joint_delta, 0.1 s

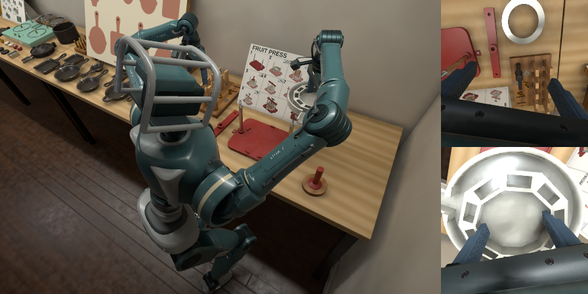R joints 130 16 -117 66 -50 94 -106, 521 -110 297, 1 1 -100, 52 85 1, 83. L joints 155 70 -116 121 -53 110 -127, 291 302 292, 0 1 -100, 0 100 1, 110. Torso joints 305. Base. Camera -122 -503 896, 33 55 -77, 80 -59 -8

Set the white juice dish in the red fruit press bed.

R527466519558531477593511 L501501501501500501500500 B500500500
